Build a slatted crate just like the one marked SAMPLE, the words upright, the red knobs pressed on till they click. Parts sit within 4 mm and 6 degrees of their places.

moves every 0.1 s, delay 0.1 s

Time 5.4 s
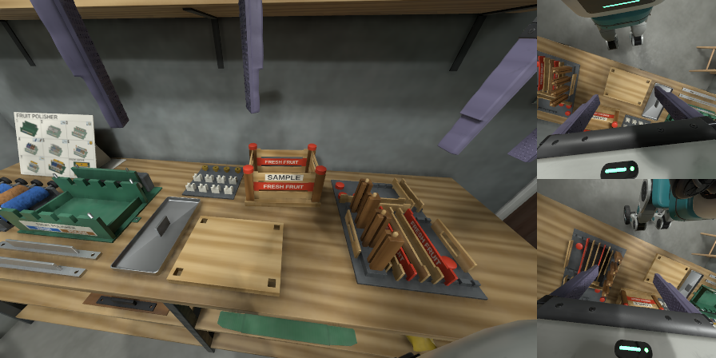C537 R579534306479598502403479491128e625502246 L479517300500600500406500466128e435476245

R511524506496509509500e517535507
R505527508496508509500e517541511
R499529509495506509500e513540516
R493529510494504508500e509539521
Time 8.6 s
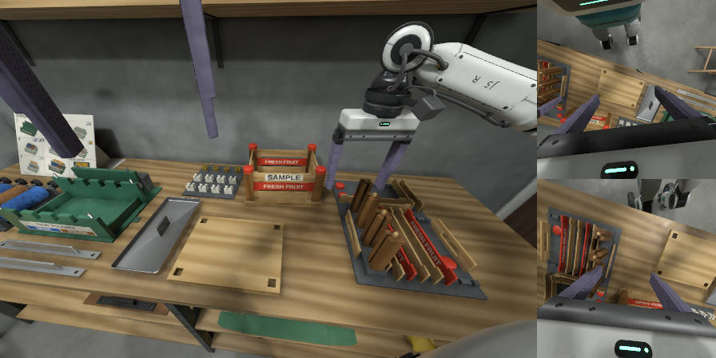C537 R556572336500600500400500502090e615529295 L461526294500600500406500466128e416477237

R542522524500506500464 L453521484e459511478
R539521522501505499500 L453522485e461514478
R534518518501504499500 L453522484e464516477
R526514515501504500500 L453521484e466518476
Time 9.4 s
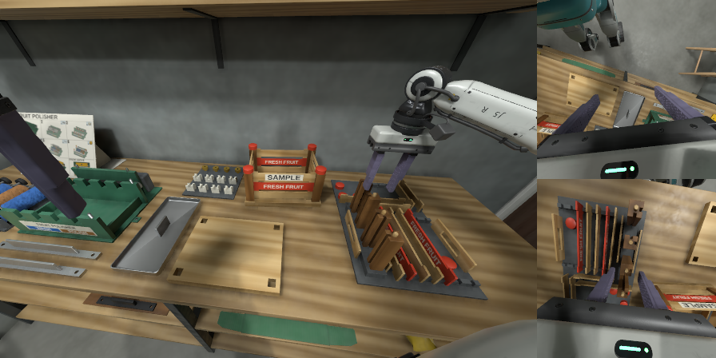C537 R579585349500600500401500513054e621535289 L419545280500600500406501466128e384493215

L453521485e478526476
L454521485e481527476
L455521485e484527477
L458519486e487526479
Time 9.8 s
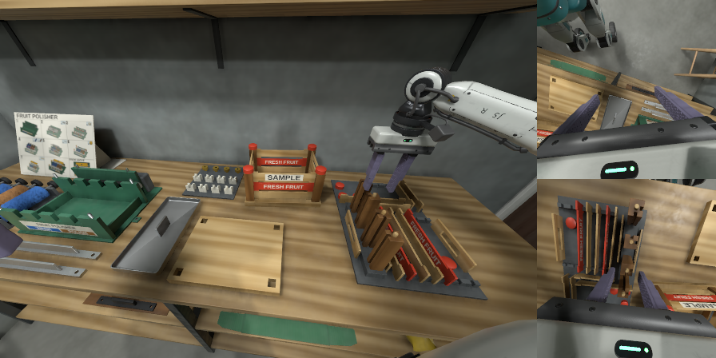C537 R579585349500600500401500513054e621535289 L398554274501600500406501466128e375506204

L464516488e491520483
L472513491e493517487
L481508494e496511492
L488505496
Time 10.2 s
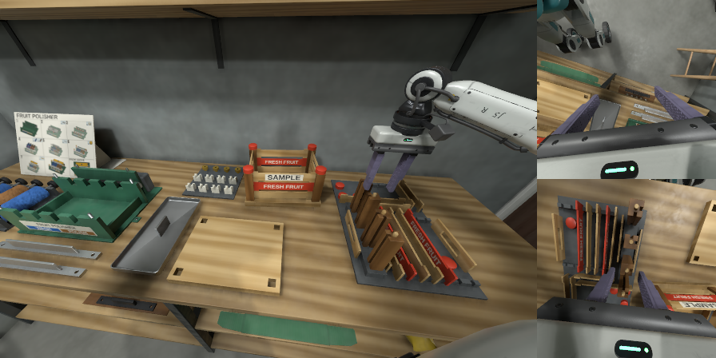C537 R579584349500600500401500513054e621534289 L385560269501600500406501467128e372514198

L494502498
hold
hold
hold
R500509499
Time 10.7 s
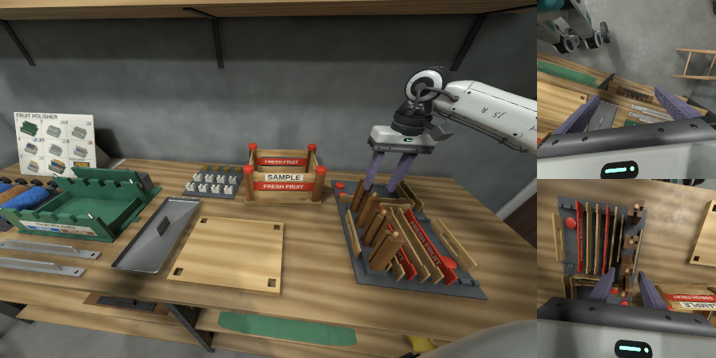C537 R579584349500600500401500513054e621534289 L384561269500600500406500466128e372514198

R499518499
R500524499
R500526500
R500527500
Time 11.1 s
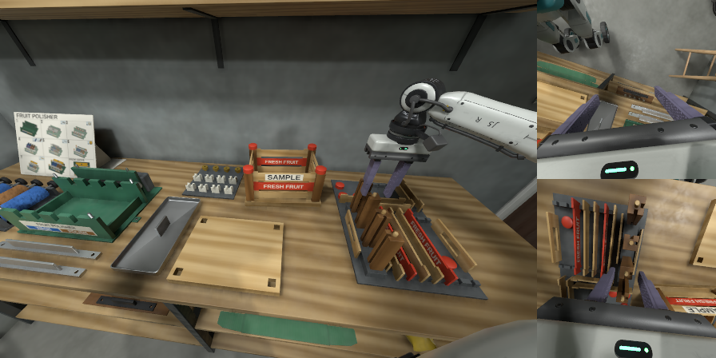C537 R579593349500600500401500513054e622537288 L384561269500600500406500466128e372514198

R500526500
R500519500500500500500
R500512500
R500506500
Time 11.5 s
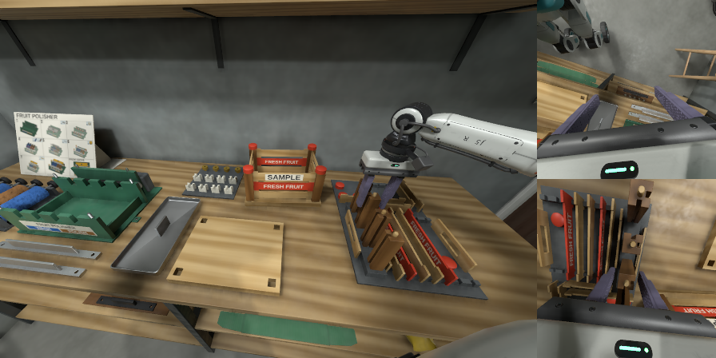C537 R579602348500600500401500513054e622538287 L384561269500600500406500466128e372514198

hold
hold
R500500500500500500466
hold
hold
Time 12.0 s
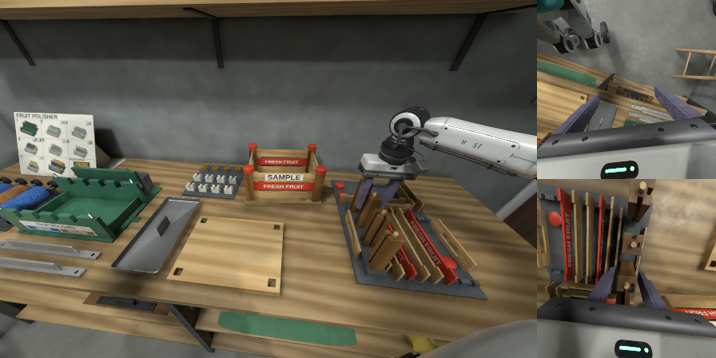C537 R579603349500600500401500513053e622538287 L384561269500600500406500466128e372514198

hold
hold
hold
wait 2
R500492500
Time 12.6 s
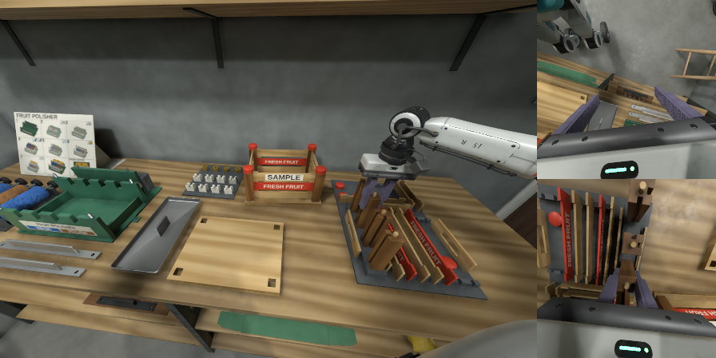C537 R579603349500600500401500513032e622538287 L384561269500600500406500466128e372514198

R500484500
R500479500
R500474500
R498465500e496489504
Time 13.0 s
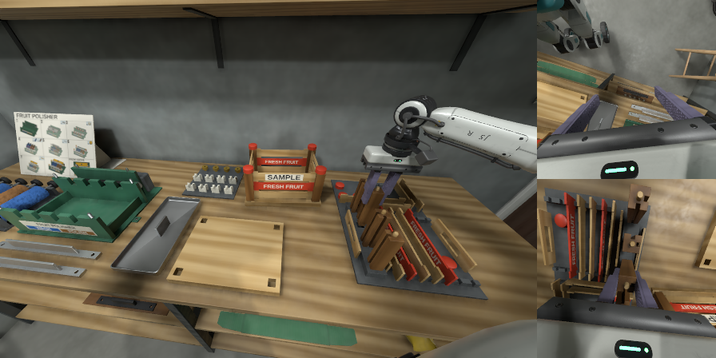C537 R579595348500600500401500513032e622537287 L384561269500600500406500466128e372514198

R493460498499502500500
R477470493499507500500
R460485489500513500500
R452495488500515499500
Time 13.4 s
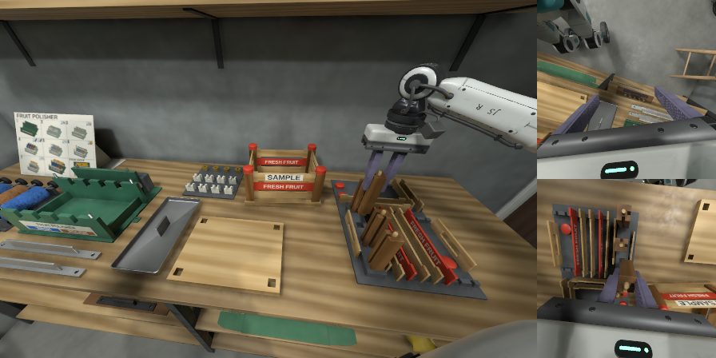C537 R569582346500600500403500524032e618533292 L384561269500600500406500466128e372514198

R449499487500515500500
R449501486500516501500
R450502486500516501500e478491519
R450502486500516501500e474489520
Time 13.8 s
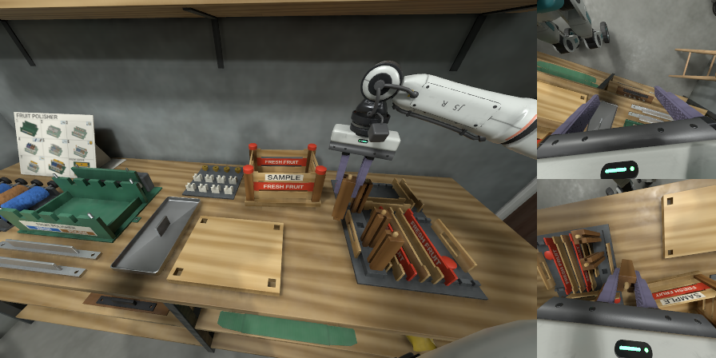C537 R546582340501600500411501546032e609529301 L384561269500600500406500466128e372514198

R449501486500516501500e471490520
R449501486500516501500e468491520
R450501486500516501500e465491519
R450501486500516501500e462492518
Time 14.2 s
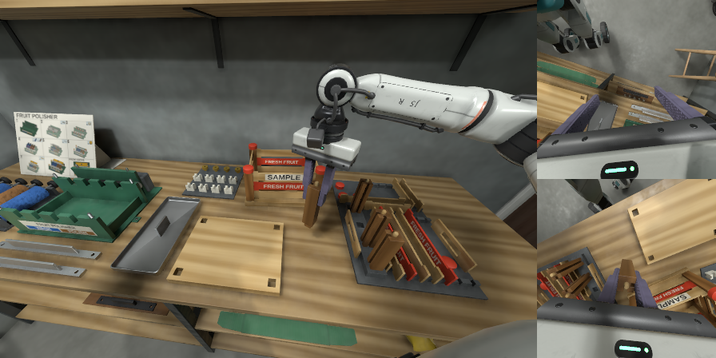C537 R524583333501600500425500566032e594525310 L384561269500600500406500466128e372514198

R450501487500516501500e460492516
R450502487500516501500e459491513
R451503486500516500500
R450504486500516501500
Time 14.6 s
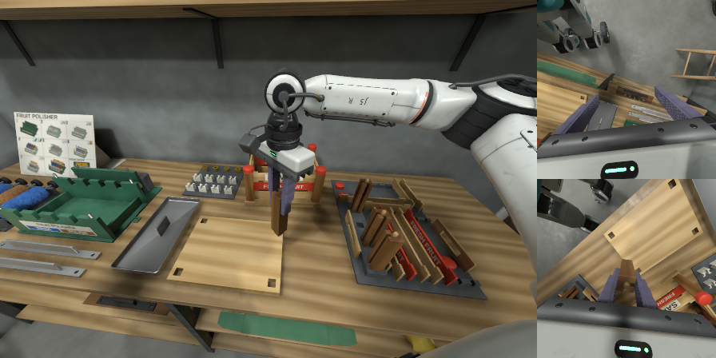C537 R502584327501600500444501583032e575521316 L384561269500600500406500466128e372514198

R450505487500516501500
R450506487500516501500
R450507486500516501500
R450507486501516501500
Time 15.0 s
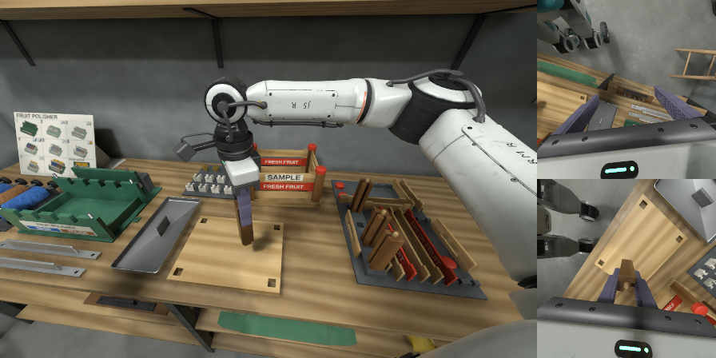C537 R479587321501600499466501594032e554521318 L384561269500600500406500466128e372514198

R450507487501515501500
R451507487500515500500
R451507487500516500500
R453507488501515501500
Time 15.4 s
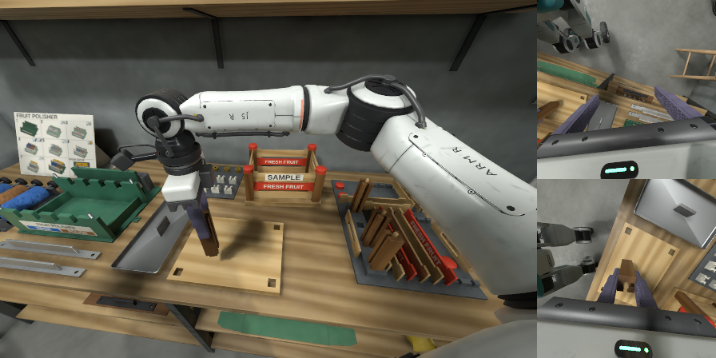C537 R457590315501600499490501599032e531522314 L384561269500600500406500466128e372514198

R456506489501514501500
R463505491501512501500
R472504493501509501500
R481502495500506501500
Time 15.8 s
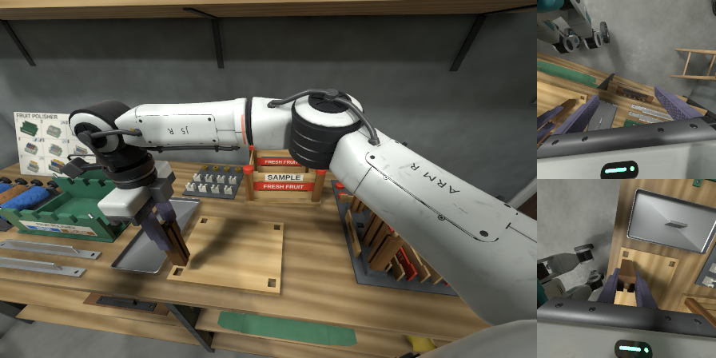C537 R441592311501600499508500600032e515525306 L384561269500600500406500466128e372514198

R488501497500503501500
hold
hold
hold
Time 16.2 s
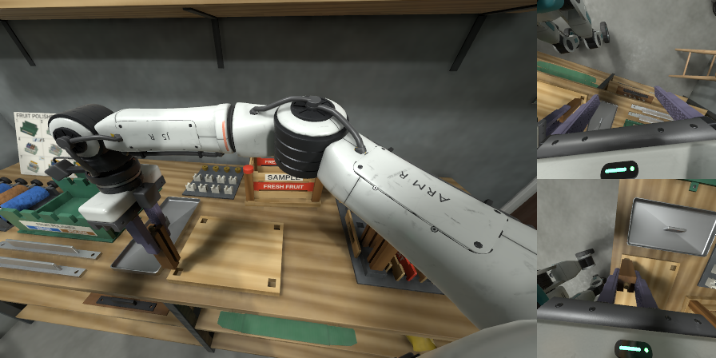C537 R437593310500600499511501599032e513525304 L384561269500600500406500466128e372514198

hold
hold
R500505501500501500500
R500511501
R500515501
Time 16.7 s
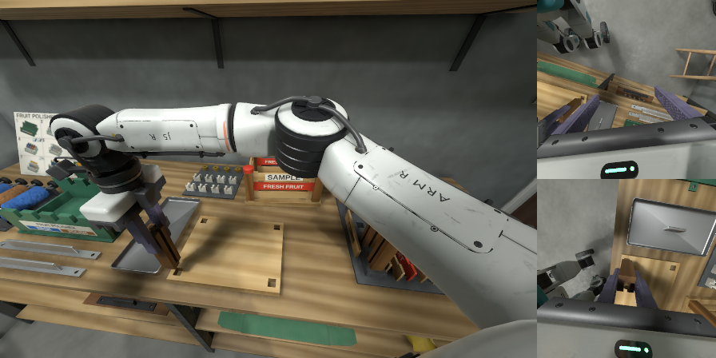C537 R437594310500600499512501599032e512526304 L384561269500600500406500466128e372514198

R500514501
R500512500
R500510500
R501510500
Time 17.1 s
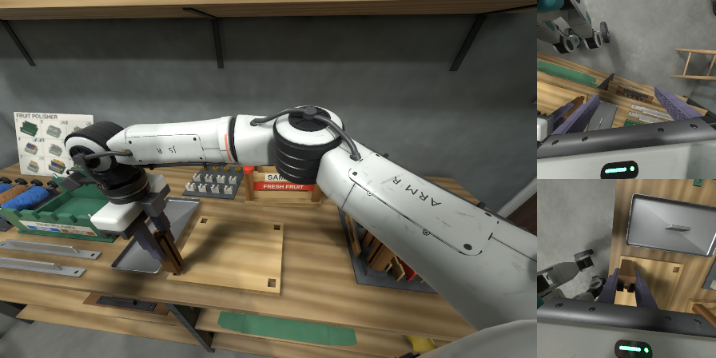C537 R437600310500600499512501599032e512529305 L384561269500600500406500466128e372514198

R501510500
R500510500
R500507501
R500504501
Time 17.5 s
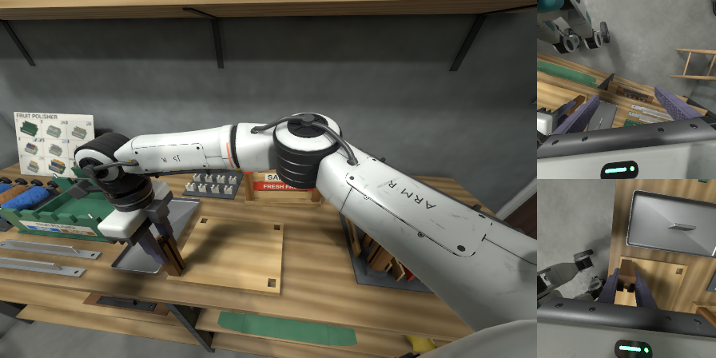C537 R437604310500600499512501599032e513531305 L384561269500600500406500466128e372514198

hold
hold
R500501500501501500522
hold
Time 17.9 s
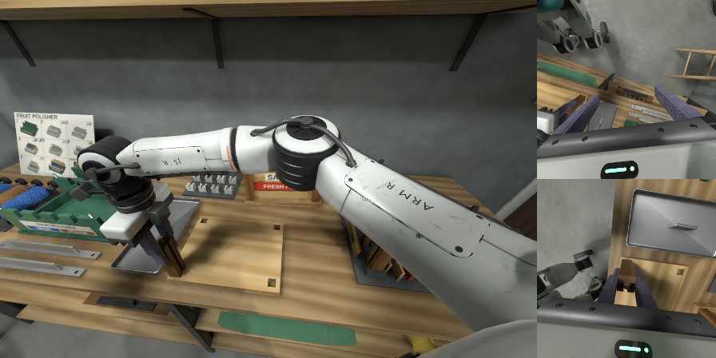C537 R437605310500600499512501599032e512531305 L384561269500600500406500466128e372514198

hold
hold
R500500500
hold
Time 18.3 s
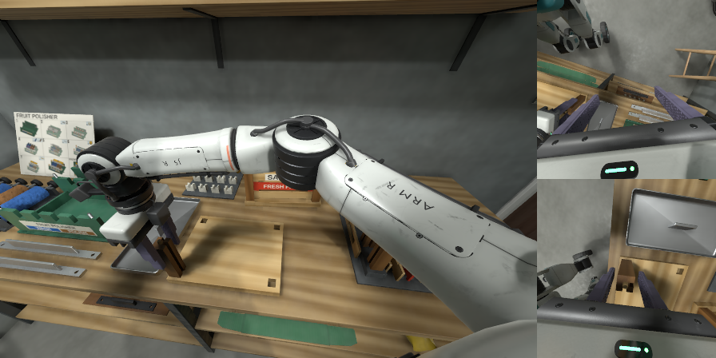C537 R438605310500600500512500599054e513531305 L384561269500600500406500466128e372514198

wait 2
R500492500
R500482500
R500475500
R501470500
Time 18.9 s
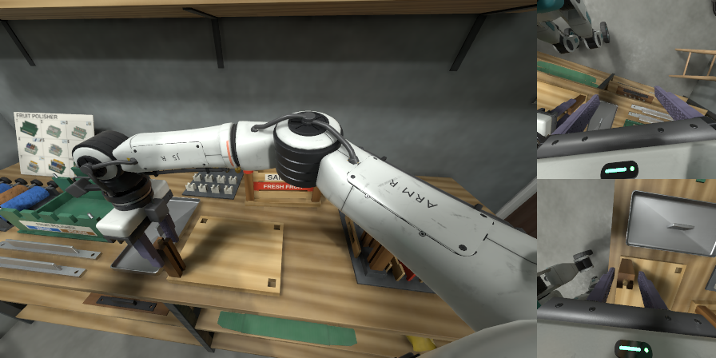C537 R438600310500600500512500599054e513528305 L384561269500600500406500466128e372514198

R509465501500503499500e508476499
R520465503501507499500e519474505
R535477506503511500500
R547492508503515500500
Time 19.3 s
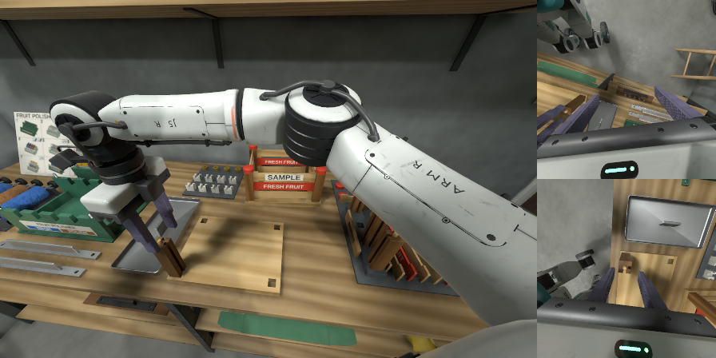C537 R444585311500600502520498598054e522518308 L384561269500600500406500466128e372514198

R552499510503517500500
R553500509503517499500
R553500509503517499500
R552500509503517500500
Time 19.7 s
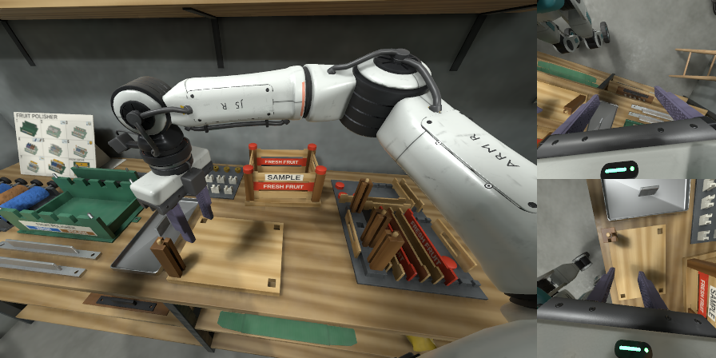C537 R467584315500600507544493590054e544513314 L384561269500600500406500466128e372514198

R552500509503517500500
R553500509504517500500
R552500509504517501500
R552500509503517501500e550497493
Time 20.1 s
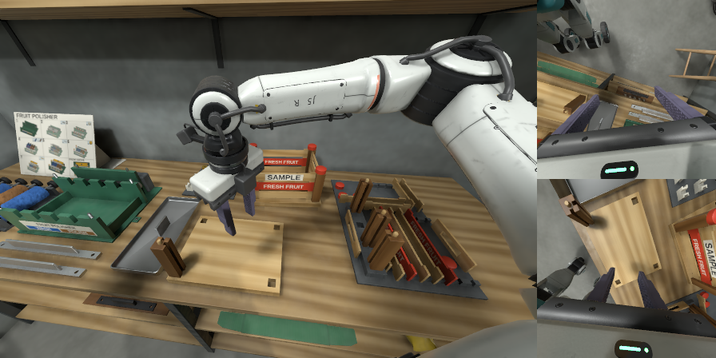C537 R490584319501599513565489575054e567511315 L384561269500600500406500466128e372514198

R553500509503517501500
R552499509504516501500
R552499509504516501500
R552499509504517502500
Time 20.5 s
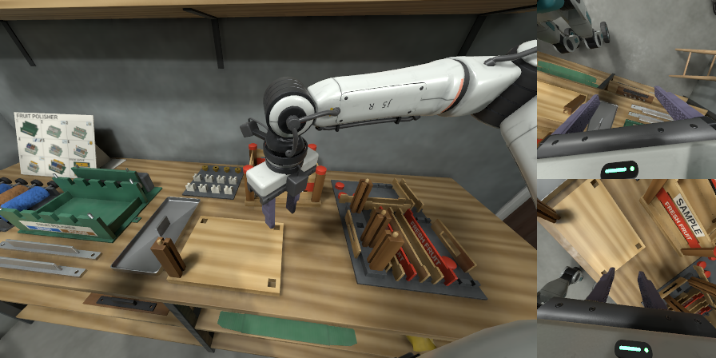C537 R513584323502598519582488555054e589513309 L384561269500600500406500466128e372514198

R552500509504517502500
R552500509504516502500e546514473
R552499509504516503500
R551499509504516503500
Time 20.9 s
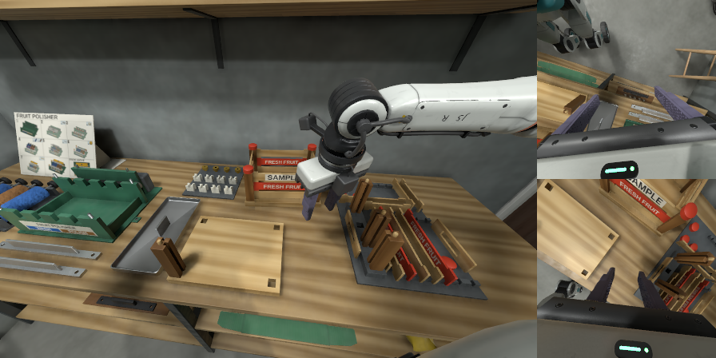C537 R536584327502597524594490532054e611521296 L384561269500600500406500466128e372514198

R552499509504517503500
R552499509504516503500
R549499508504515503500
R545499508504514503500
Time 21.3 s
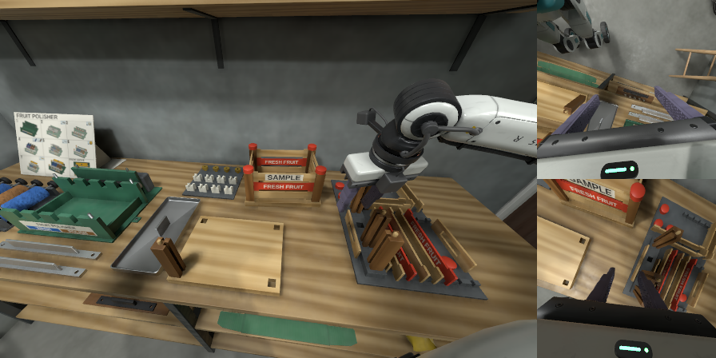C537 R559583331503595530600495507054e626534280 L384561269500600500406500466128e372514198

R538499507503512502500
R530499506502510502500
R521500504502507501500
R513500502501504500500
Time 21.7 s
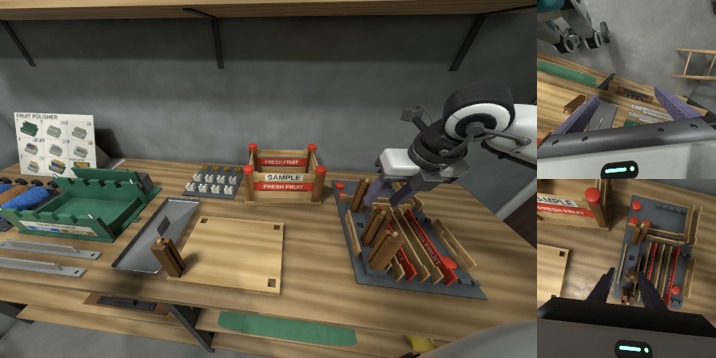C537 R574583333504594533599500490054e631542270 L384561269500600500406500466128e372514198

R506500501
hold
hold
hold
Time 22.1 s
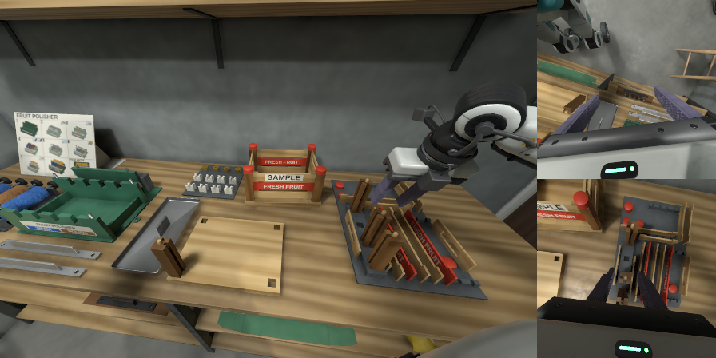C537 R577583334505594533599500488054e631542269 L384561269500600500406500466128e372514198

R501506499501500500500
R501514498
R501519499
R501522500e501507494
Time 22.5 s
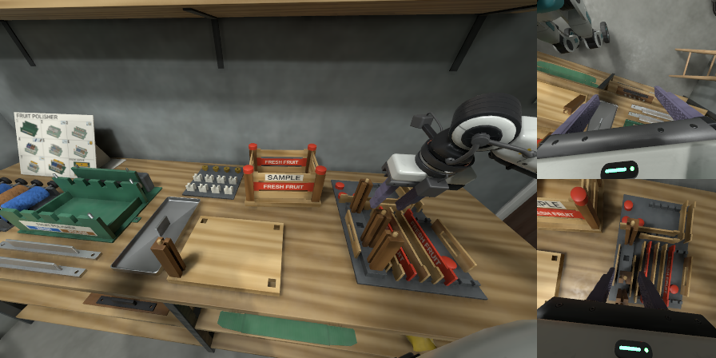C537 R577588333505594534599500488054e632544267 L384561269500600500406500466128e372514198

R500524500e501507495
R499523500e501506495
R500522499 L500500500
R500520500
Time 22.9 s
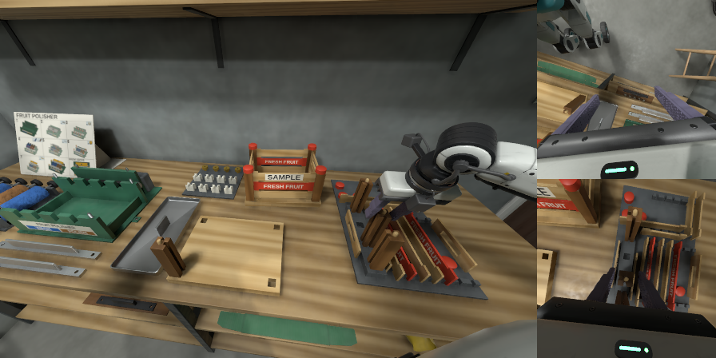C537 R577598334505594534599500488054e633547265 L384561269500600500406500466128e372514198

R500515500
R500509500
hold
R500501500500501500500
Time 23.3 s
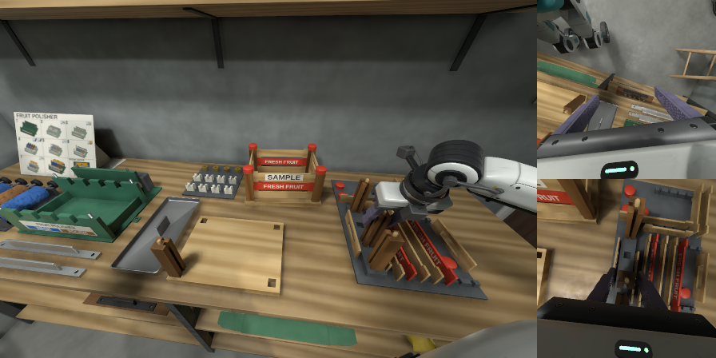C537 R577603333505594534599500488054e633547264 L384561269500600500406500466128e372514198

hold
R500500500500500500466
hold
hold
hold
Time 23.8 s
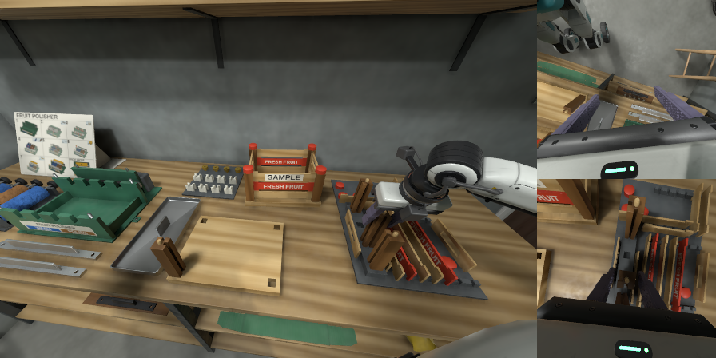C537 R577603333505594534599500487048e633547264 L384561269500600500406500466128e372514198

hold
hold
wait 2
R500493500
R500484500
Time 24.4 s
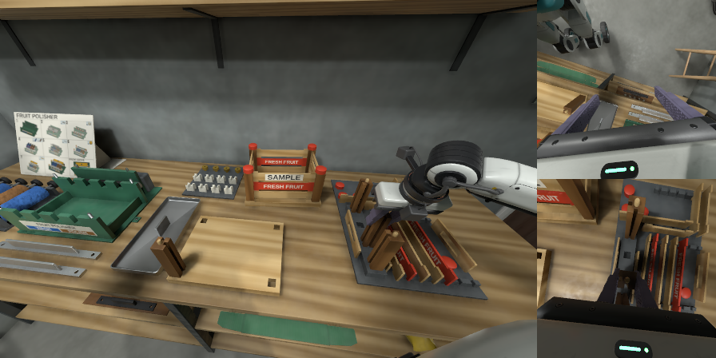C537 R577603333505594534599500487032e633547264 L384561269500600500406500466128e372514198

R500478500
R500473500
R497465500500499500500
R492459501499497500500
